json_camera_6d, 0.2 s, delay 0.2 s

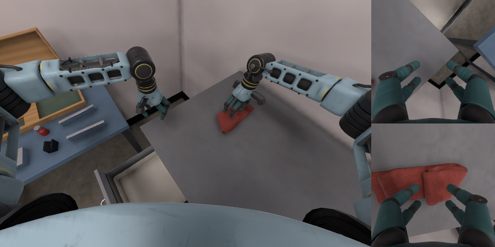R 218 -65 657, -16 61 78, -77 41 -49, 50, tips 19 -33 132, 19 33 131, -19 33 131, -19 -33 131. L -122 -46 579, 0 52 85, -97 -20 12, 50, tips 19 33 131, 19 -33 131, -19 -33 131, -19 34 131. Base. Head 3 58. Camera 786, 0 -52 -85
{"right": {"position": [0.218, -0.065, 0.657], "rotation": [0.618, 0.675, -0.404, -0.770, 0.415, -0.485], "gripper": 0.050, "thumb": [0.019, -0.033, 0.132], "index": [0.019, 0.033, 0.131], "middle": [-0.019, 0.033, 0.131], "ring": [-0.019, -0.033, 0.131]}, "left": {"position": [-0.122, -0.046, 0.579], "rotation": [-0.230, 0.830, -0.508, -0.973, -0.196, 0.121], "gripper": 0.050, "thumb": [0.019, 0.033, 0.131], "index": [0.019, -0.033, 0.131], "middle": [-0.019, -0.033, 0.131], "ring": [-0.019, 0.034, 0.131]}, "base": [0.000, 0.000, 0.000], "head": [0.050, 1.019]}

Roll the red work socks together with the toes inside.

{"right": {"position": [0.239, -0.091, 0.648], "rotation": [0.633, 0.662, -0.402, -0.771, 0.493, -0.403], "gripper": 0.051, "thumb": [0.019, -0.033, 0.132], "index": [0.019, 0.034, 0.131], "middle": [-0.019, 0.033, 0.131], "ring": [-0.019, -0.033, 0.131]}, "left": {"position": [-0.122, -0.046, 0.579], "rotation": [-0.231, 0.830, -0.507, -0.973, -0.196, 0.122], "gripper": 0.050, "thumb": [0.019, 0.034, 0.131], "index": [0.019, -0.033, 0.131], "middle": [-0.019, -0.034, 0.131], "ring": [-0.019, 0.033, 0.131]}, "base": [0.000, 0.000, 0.000], "head": [0.050, 1.017]}
